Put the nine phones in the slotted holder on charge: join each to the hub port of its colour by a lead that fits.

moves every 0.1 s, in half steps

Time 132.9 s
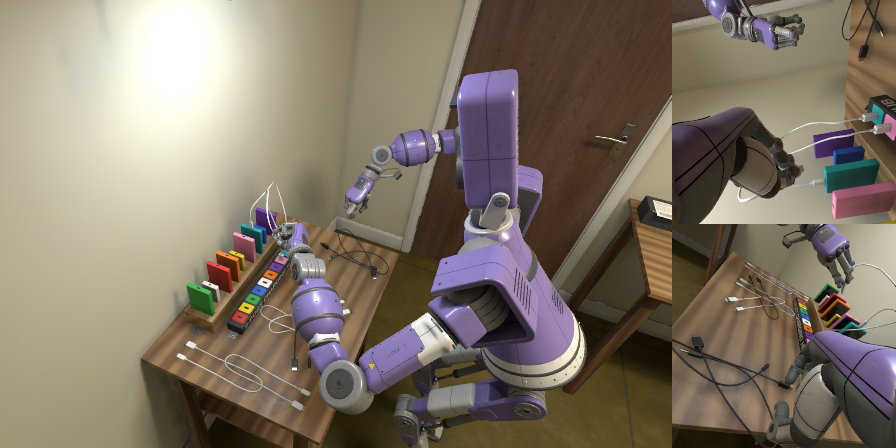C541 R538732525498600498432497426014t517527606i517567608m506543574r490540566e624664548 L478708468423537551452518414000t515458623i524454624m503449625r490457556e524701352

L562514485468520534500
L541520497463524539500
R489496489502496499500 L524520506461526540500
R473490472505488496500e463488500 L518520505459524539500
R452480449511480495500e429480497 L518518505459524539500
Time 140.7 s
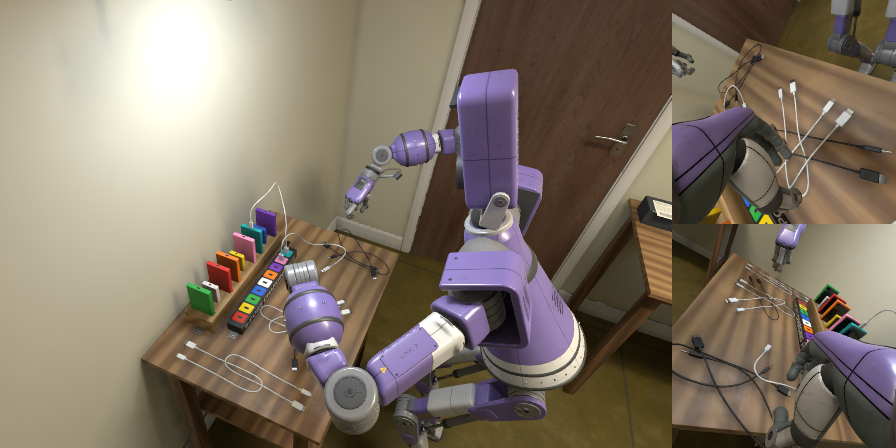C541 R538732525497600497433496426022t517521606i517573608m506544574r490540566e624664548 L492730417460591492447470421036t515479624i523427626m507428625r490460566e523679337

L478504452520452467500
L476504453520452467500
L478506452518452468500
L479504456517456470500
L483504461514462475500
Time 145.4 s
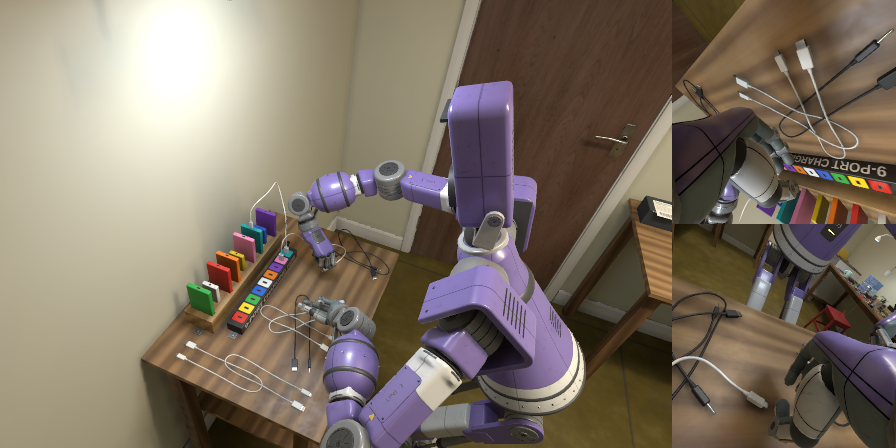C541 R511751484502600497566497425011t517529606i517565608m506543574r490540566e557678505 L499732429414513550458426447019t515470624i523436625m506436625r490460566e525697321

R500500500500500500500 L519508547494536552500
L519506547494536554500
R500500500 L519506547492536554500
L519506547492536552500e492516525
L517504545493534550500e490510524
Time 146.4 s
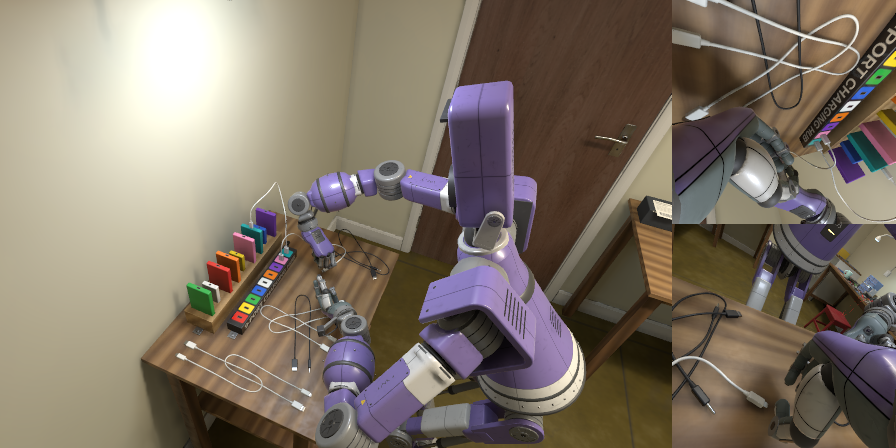C541 R511751484502600497566497425011t517529606i517565608m506543574r490540566e557678505 L508733451462468587505406467019t515470624i523436625m506436625r490460566e523705332

L502500506498506507500
hold
hold
R503514503500502500500
R506528507
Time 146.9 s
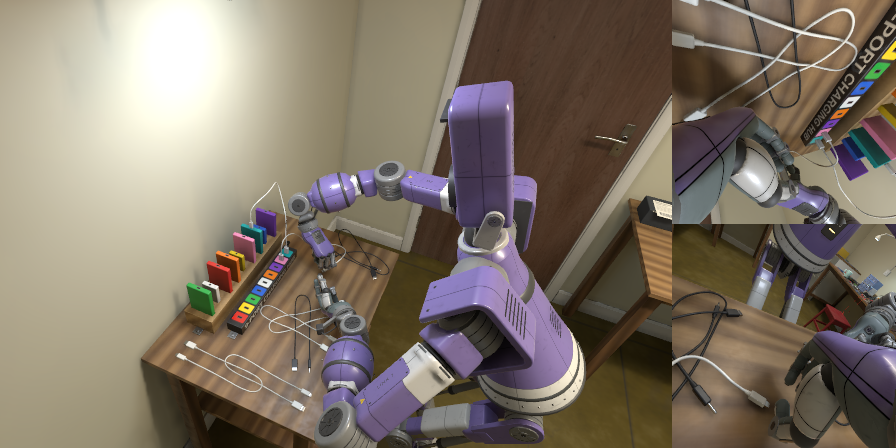C541 R511753484502600497566497425011t517529606i517565608m506543574r490540566e557678505 L508733451464468588506405468019t515470624i523436625m506436625r490460566e522705332

R509540510500504500500
R507540509
R506534507500502500500
R502522501
R501518502
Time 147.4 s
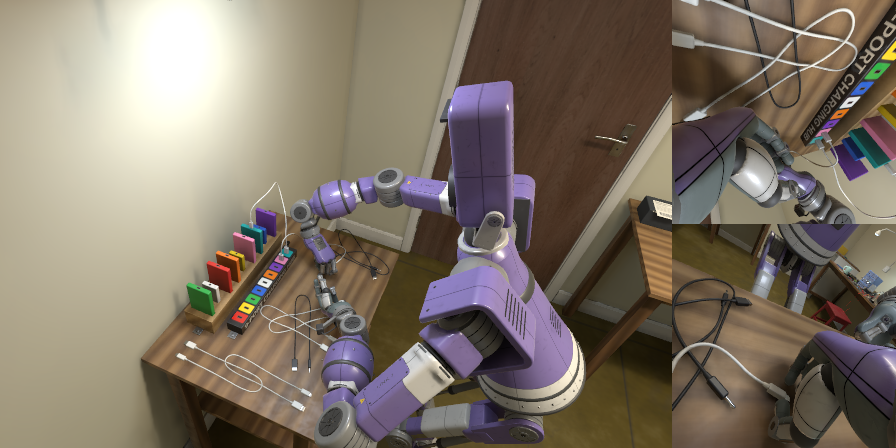C541 R513761486502600497565496424011t517529606i517565608m506543574r490540566e558684504 L508733451464468588506405468019t515470624i523436625m506436625r490460566e522705332

R500516500
R500510500
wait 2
Rt500502500i500497500
Rt500505500i500495500
Ri501495500
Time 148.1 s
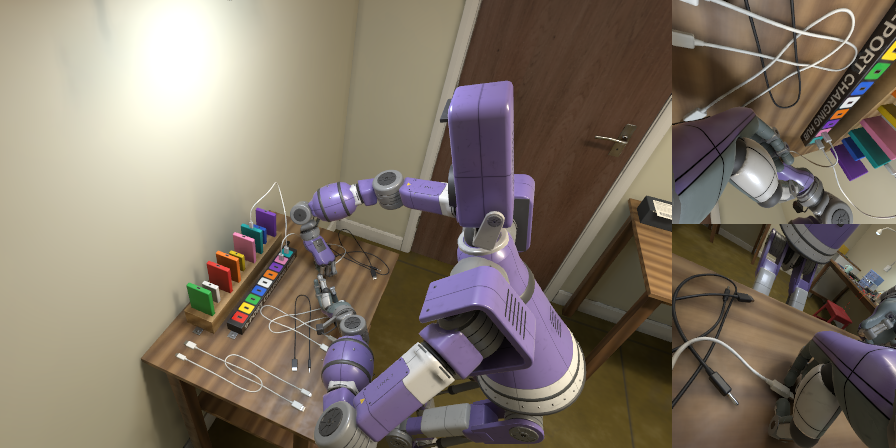C541 R513763486502600497565497424008t517531606i518563608m506543574r490540566e558685503 L508733451464468588506405468019t515470624i523436625m506436625r490460566e522705332

Ri501495500
R500504500i501495500
R500506500t500501500i500495500
R500508500t500498500i500499500
R500510500t500501498i500497498m500500498r500500498
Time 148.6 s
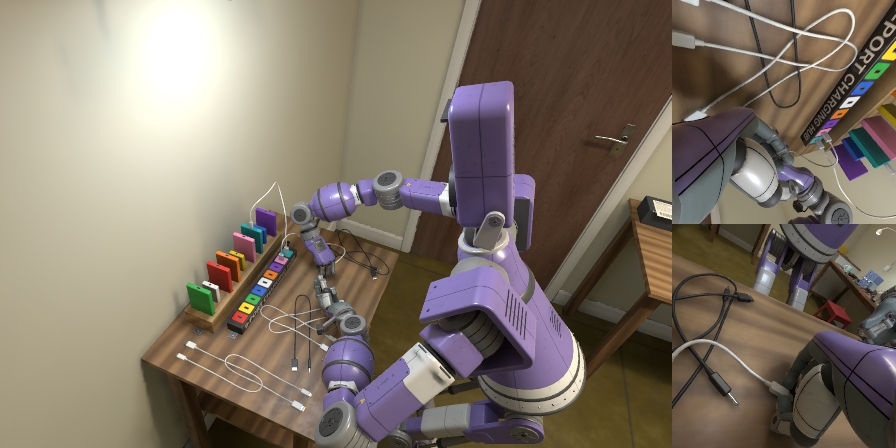C541 R513763486502600497565497424002t517534606i518558608m506543574r490540566e558685503 L508733451464468588506405468019t515470624i523436625m506436625r490460566e522705332

Rt501505497i501495497m500500497r500500497
Rt501506498m500500497
R501506502t501506498i501494498m500500497r500500497
Rm500500497r500500497
Rm500500497
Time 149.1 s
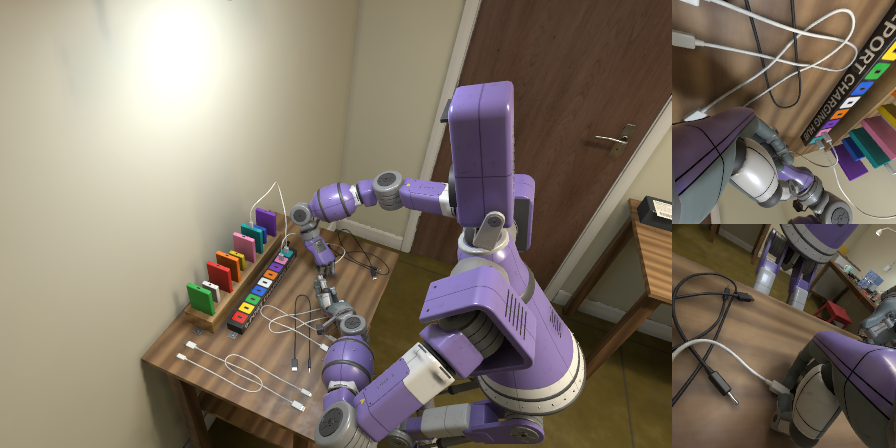C541 R513763486502600497565496424000t518535605i519557606m507544570r490540562e557685502 L508733451464468588506405468019t515470624i523436625m506436625r490460566e522705332

Ri501493498m500500497r500500497
hold
R501504502t500507497i501492497m500500497r500501497
R501492502t501510496i502489495m500500497
R501478502t501511495m500500497r500501498
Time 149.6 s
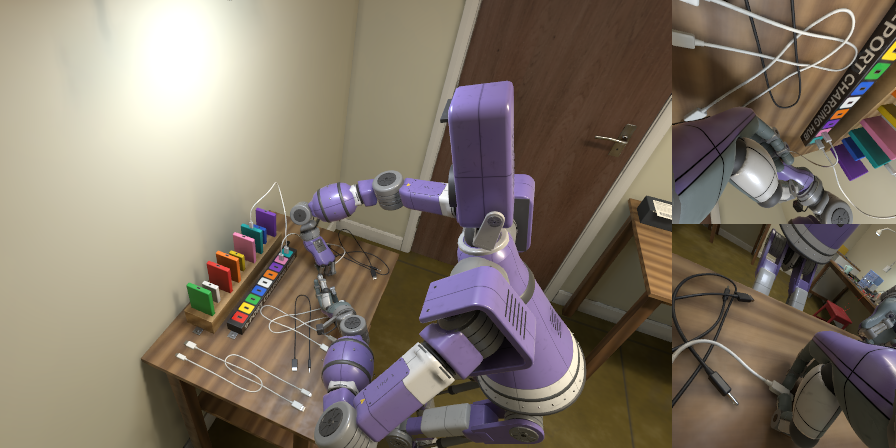C541 R513763486502600497565496424000t518535605i519557607m507544565r490541558e558685503 L508733451464468588506405468019t515470624i523436625m506436625r490460566e522705332

R498464501t501512495i502488494m500501498r500501498
R498456499500502500500t501512494i503487493
R496442493500504500500m500501499r500501499
R492432486502508499500
R478424467509518504500e503452520
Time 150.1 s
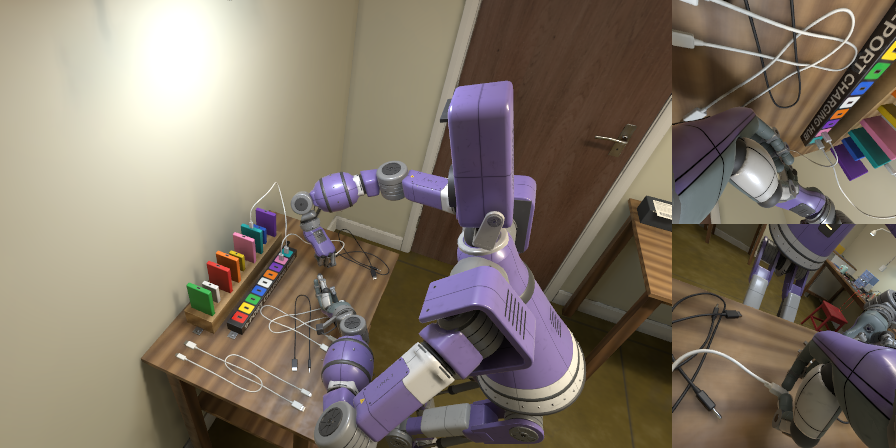C541 R512750485502600498563497422000t517536605i518556608m507545563r490543556e560679508 L508733451464468588506405468019t515470624i523436625m506436625r490460566e522705332

R466426445517530508500e497446513
R455438428524538512500e492448502
R448452419529542513500e479454485
R448464417529542513500e467458472
R452468424526538511500
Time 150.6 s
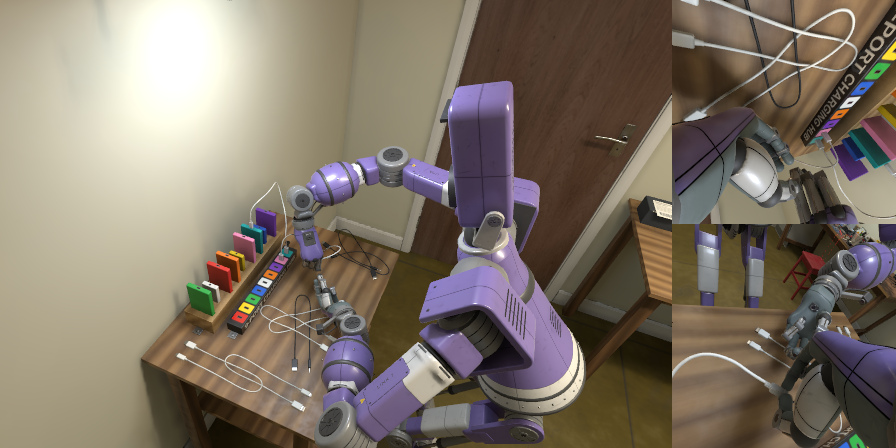C541 R500736468495598519535520408000t517536605i518556608m507545563r490543556e556666506 L508733451464468588506405468019t515470624i523436625m506436625r490460566e522705332

R462474440522530511500
R474482460515522508500
R486490479507512504500
R495498491502504501500
R498500501
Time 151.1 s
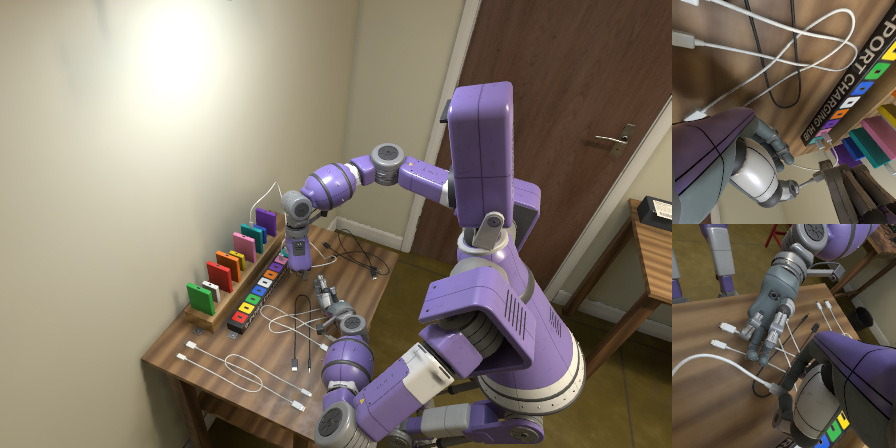C541 R494731459494595532518533407000t517536605i518556608m507545563r490543556e551661501 L508733451464468588506405468019t515470624i523436625m506436625r490460566e522705332

hold
hold
L493502506508498506500t500502500m500499500
L487506514518494514500
Rt503511495i503487491 L483510519526492520500t500501500
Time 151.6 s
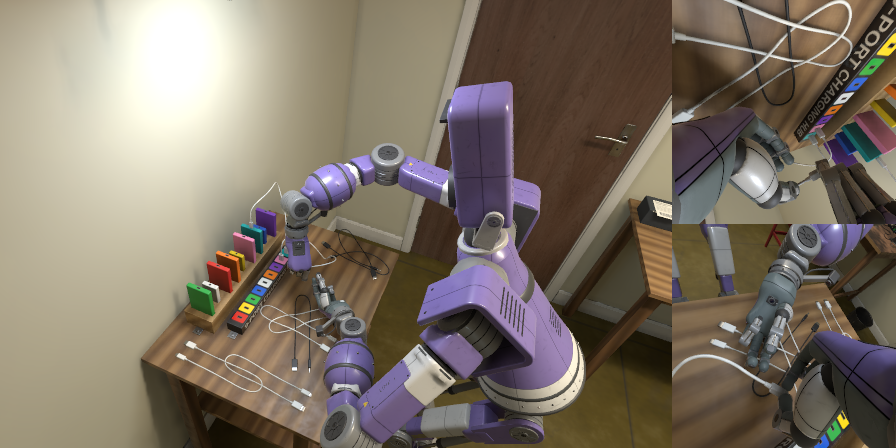C541 R494731459494595532518532407000t517536605i518556608m507545563r490543556e551661501 L507733453464459584513409461021t515471624i523436625m506436625r490460566e525709333

L479510521529490521500
L475506522521492517500
L472498520514496513500
L471488516506498507500
L475486513t500498500i500502500m500503500
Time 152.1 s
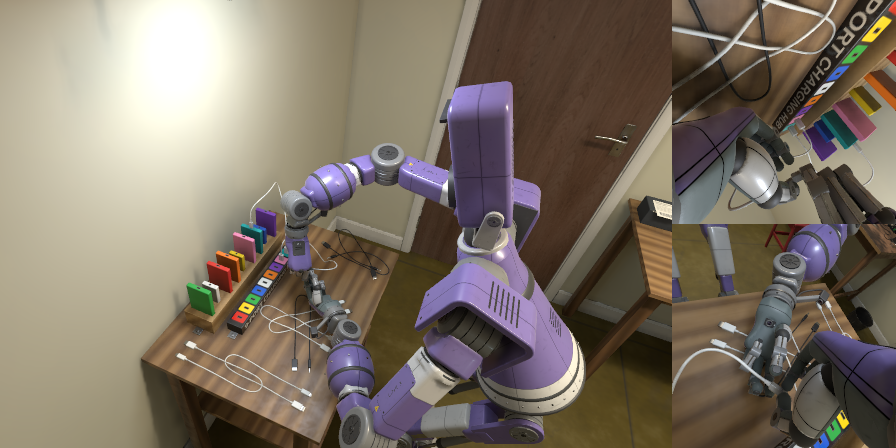C541 R494731459494595532518532407000t519536605i518556608m507545563r490543556e551661501 L500732458466444575525417449020t515471624i523436625m506435625r490460566e535721339

L482488509t500495500i500504500m500505500
L495496504500500500500i500504500m500505500
Lt500496500i500504500m500505500
Lt500496500i500504500m500505500
Lt500496500i500505500m500505500
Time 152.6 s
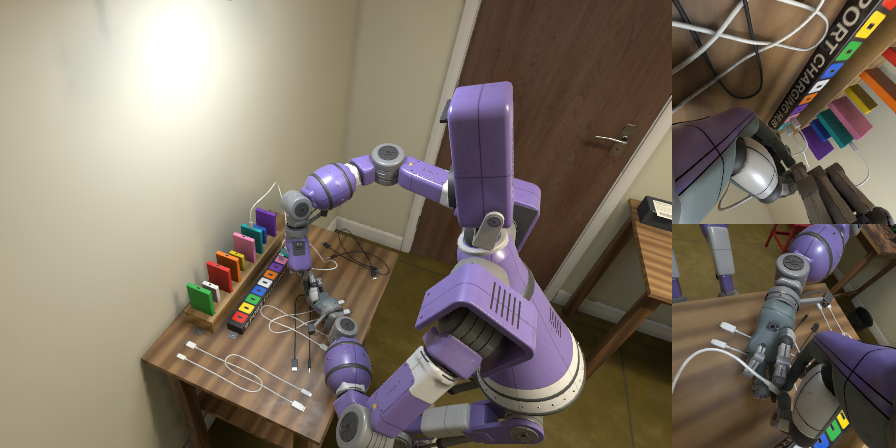C541 R494731459494595532518532407000t519536605i518556608m507545563r490543556e551661501 L499731458466444575525417449007t515465624i523442625m506443626r490460566e534721340

Lt500496500i500505500m500506500
Rt500511495 Lt499500500i500501500m500503500
Lt500491497i499504498m500503498r500500499
Lt502482493i498508496m499507495r500500497
Lt503476490i498511495m499510494
Lr500500497
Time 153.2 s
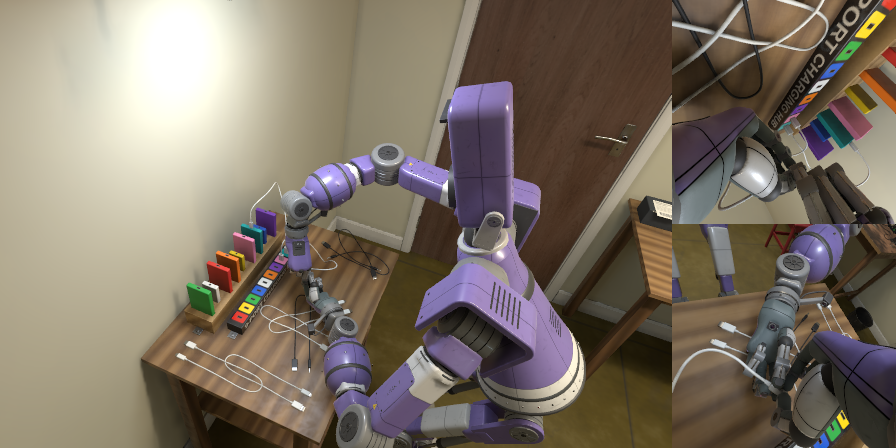C541 R494731459494595532518532407000t518536606i518556608m507545563r490543556e551661501 L499731458466444575525417449002t516462624i523443625m506447625r490460564e534721340

Lt502478491i498512496r500500497
Lr500500497
Lt502478491m499510495r500500497
Rt500508497i502489493
Rt500503499i501496498 Lt502477490i498512495m499511494r500499497
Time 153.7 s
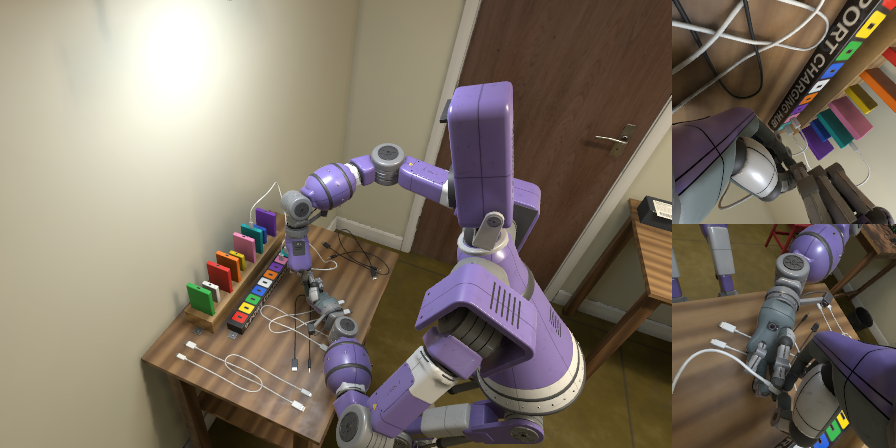C541 R494731459494595532518532407000t518536606i518556608m507545563r490543556e551661501 L499731458466444575525417449002t516462624i524444625m507447625r490460560e534721340

Rt500499500i500501500
Rt500499500
Rt500498500i500502500 Lr500499498
Rt500497500i500503500
Rt500494501i499508500m500500502r500499502
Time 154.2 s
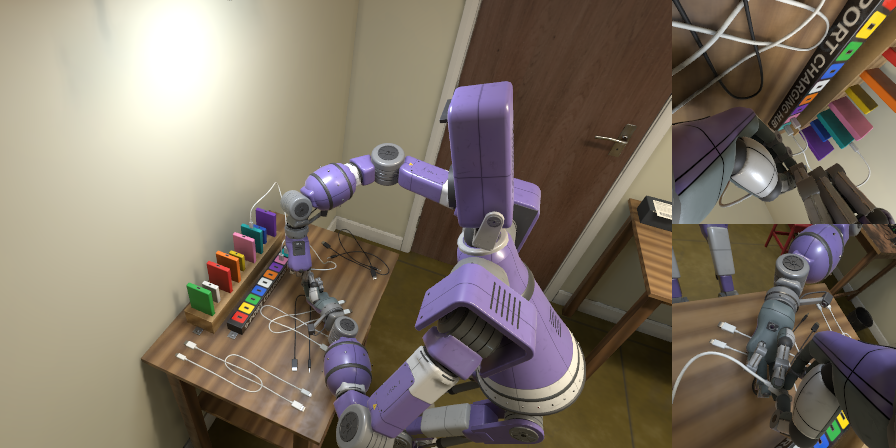C541 R494731459494595532518532407003t518534606i518559608m507545563r490543556e551661501 L499731458466444575525417449002t516462624i524445625m508447625r490458556e534721340

Rt499493500i498510499m500499506r500499505
Rt499496500i499507499r500499505
Rt499498500i500502500m500500506r500499506
Rm500500506r500499505
Rr500499504 Li497511496r500499500
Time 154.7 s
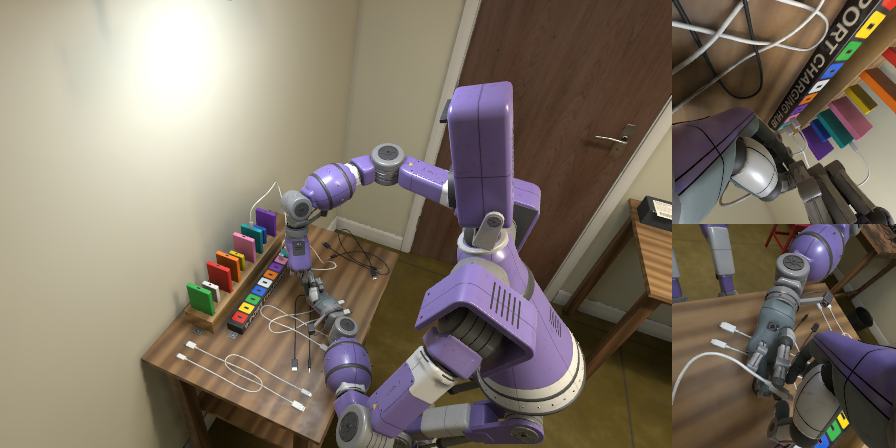C541 R494731459494595532518532407013t517528606i517567608m507544571r490541563e551661501 L499731458466444575525417449002t516463624i524445625m508447625r490458556e534721340

hold
R496490495r500500501
R490480494r500500501
R485468500
R486464510
